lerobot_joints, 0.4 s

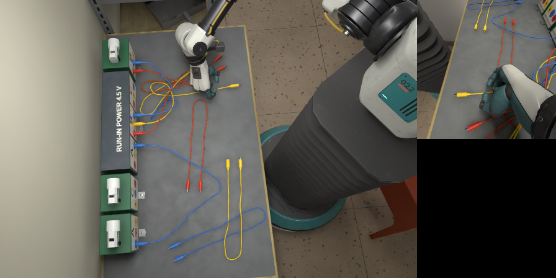R joints -34 72 97 105 -56 -38, 197 -431 37, -49 20 -85, 75 59 -29, 8, tips 17 31 106, 18 64 108, 6 43 74, -10 40 66, -21 39 60. Torso joints 418. Base. Camera 548 -57 1094, -18 -22 -96, -77 64 0
{"j1.pos": -33.7, "j2.pos": 71.9, "j3.pos": 97.1, "j4.pos": 104.8, "j5.pos": -55.9, "j6.pos": -38.2, "grip.pos": 8, "thumb_x.pos": 17.0, "thumb_y.pos": 30.7, "thumb_z.pos": 106.2, "index_x.pos": 17.6, "index_y.pos": 64.1, "index_z.pos": 107.9, "middle_x.pos": 5.9, "middle_y.pos": 43.4, "middle_z.pos": 73.6, "ring_x.pos": -9.5, "ring_y.pos": 40.4, "ring_z.pos": 65.8, "little_x.pos": -21.3, "little_y.pos": 38.8, "little_z.pos": 59.5, "t1.pos": 418.3, "forward.pos": 0.0, "left.pos": 0.0, "turn_left.pos": 0.0}

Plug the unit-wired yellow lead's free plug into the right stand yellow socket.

{"j1.pos": -33.8, "j2.pos": 70.6, "j3.pos": 93.3, "j4.pos": 115.3, "j5.pos": -62.3, "j6.pos": -63.2, "grip.pos": 8, "thumb_x.pos": 17.0, "thumb_y.pos": 30.6, "thumb_z.pos": 106.2, "index_x.pos": 17.6, "index_y.pos": 63.6, "index_z.pos": 107.3, "middle_x.pos": 5.8, "middle_y.pos": 43.6, "middle_z.pos": 74.0, "ring_x.pos": -9.5, "ring_y.pos": 40.4, "ring_z.pos": 65.7, "little_x.pos": -20.7, "little_y.pos": 38.7, "little_z.pos": 59.1, "t1.pos": 418.2, "forward.pos": 0.0, "left.pos": 0.1, "turn_left.pos": 0.0}
